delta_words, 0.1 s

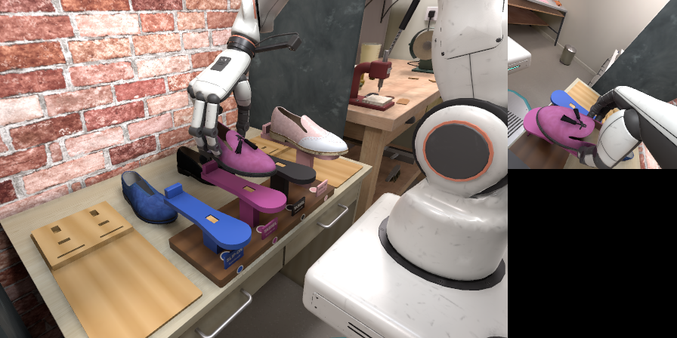R -63 271 628, 1 100 1, -66 1 -76, 61, tips 21 21 177, 33 105 178, 9 103 178, -15 61 79, -31 60 72. Base. Camera 495, 0 48 88, 100 0 0

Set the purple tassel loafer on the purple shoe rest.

R right 28 down 26 near 26 tipnear 1 cw 1 close 15t502528496i499486498m499486496r500500500l501500500 B500500500
